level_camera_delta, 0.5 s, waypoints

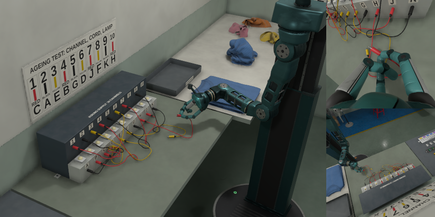R 127 1145 1756, -77 63 -14, 41 65 64, 13, tips 0 29 104, 7 4 149, -6 4 149. Base. Camera 2009, 1 53 84, 100 -3 0

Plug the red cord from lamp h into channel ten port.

R451446538492567534487t500500500i496499498m506493495 B500500499
